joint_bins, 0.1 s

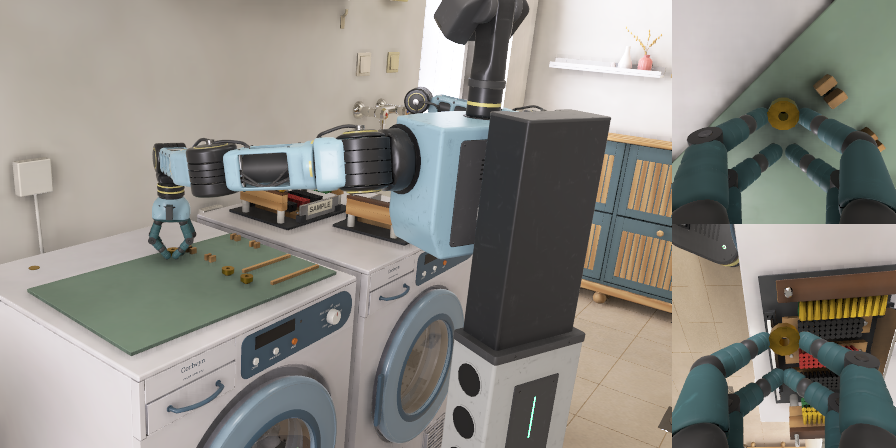R joints 86 43 -79 87 -93 99 -159, 530 -216 998, 0 0 -100, 93 38 0, 20, tips 19 -18 130, 19 19 131, -19 5 126, -19 -6 126. L joints 76 49 -82 56 -96 82 -106, 571 417 875, 0 0 -100, -38 -93 0, 22, tips 19 18 131, 19 -20 131, -19 -9 128, -19 9 127. Torso joints 697. Base. Camera -836 822 1420, 82 -49 -30, -49 -87 6

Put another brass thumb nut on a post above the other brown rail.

128 128 128 128 128 128 128 12 128 128 128 128 128 128 128 128 128 128 128 128 130 129 128 130 128 130 129 16 128 128 128 128 128 128 128 128 128 128 128 128 128 128 128 128
